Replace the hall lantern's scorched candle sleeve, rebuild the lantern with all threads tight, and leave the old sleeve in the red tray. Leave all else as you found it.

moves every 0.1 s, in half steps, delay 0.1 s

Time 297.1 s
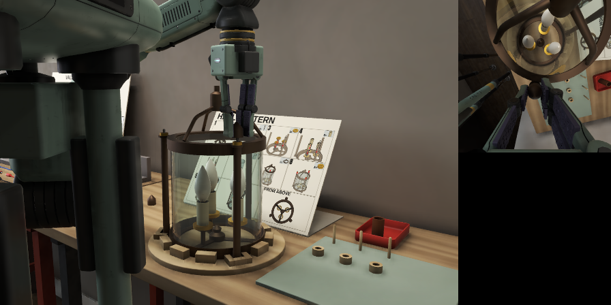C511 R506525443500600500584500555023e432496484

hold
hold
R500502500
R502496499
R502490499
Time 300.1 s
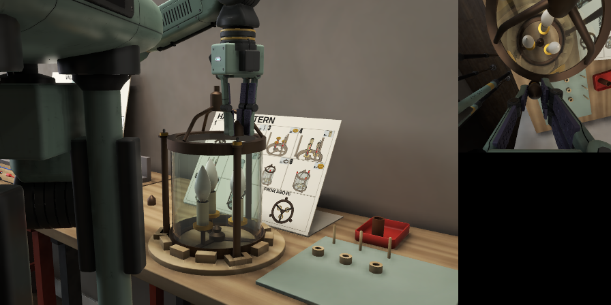C511 R506524443500600500584500555023e432496484

R500484500
R500484500
R500484500
R500484500
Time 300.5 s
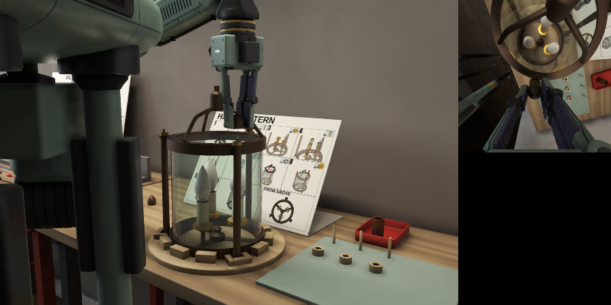C511 R506521443500600500584500555023e432495483

R500486500
R500492500
hold
hold
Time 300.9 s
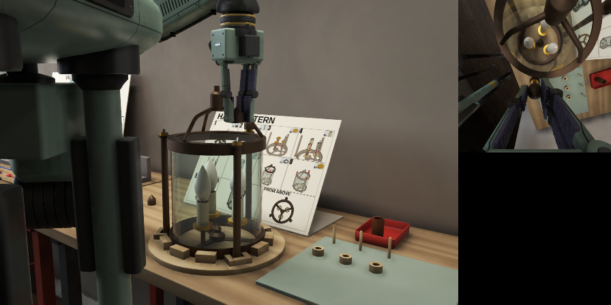C511 R506519443500600500584500555023e433494482

R500512500
R498526501e499514511
R499532502e498518513
R501530502e497516511
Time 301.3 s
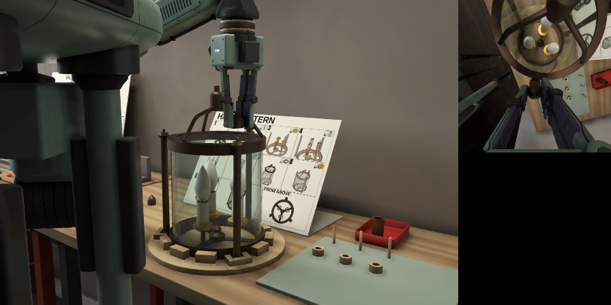C511 R506522443500600500584500555023e432495483

R500524500
R499516498
hold
R500508500
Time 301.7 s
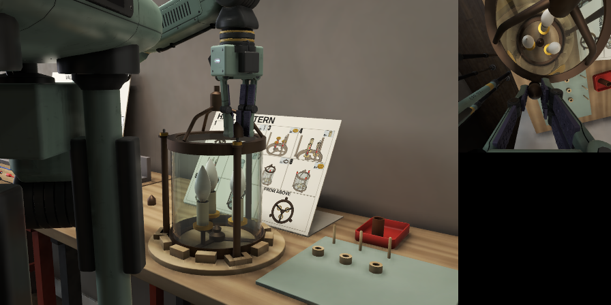C511 R506526444500600500584500555023e432497484

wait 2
R500502500
R500496500
R500490500
R499484498
R499482498
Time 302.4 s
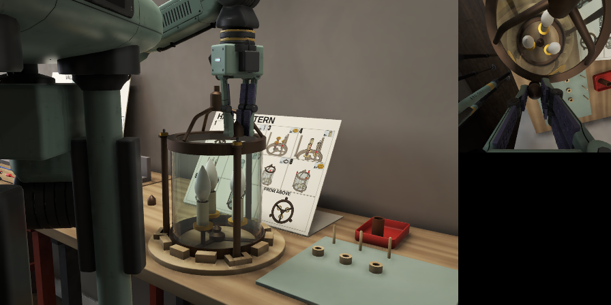C511 R506525444500600500584500555023e432496484

R500482500
R502484499
R502486499
R502484499
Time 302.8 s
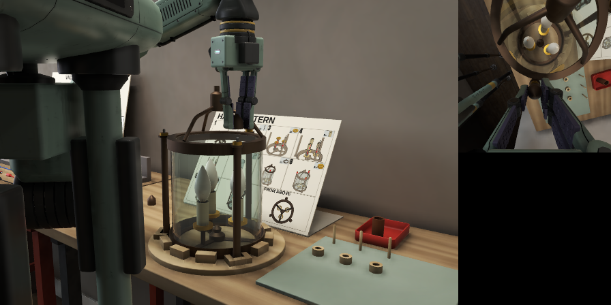C511 R506521443500600500584500555023e432495483

R500486500
R500490500
hold
hold
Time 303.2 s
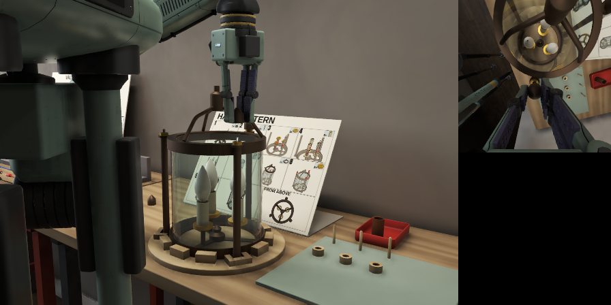C511 R506519443500600500584500555023e433494482

hold
R499514498
R499528496e499514511
R499534498
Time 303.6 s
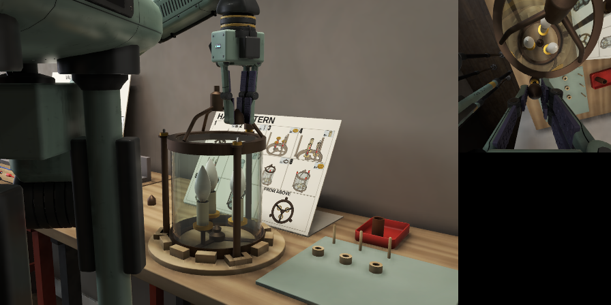C511 R506520443500600500584500555023e433494482

R502530499
R500524500
R499514498
R499506498
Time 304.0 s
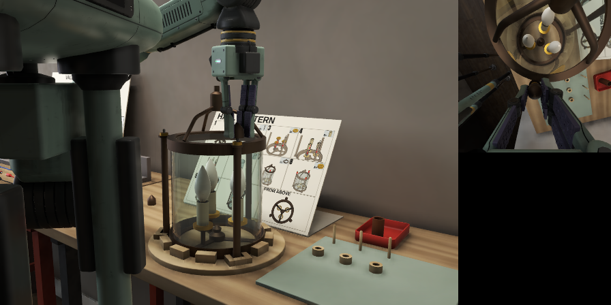C511 R506526443500600500584500555023e432496484

R500502500
hold
hold
R500500500500546500500e525530520
R500500500500594500500
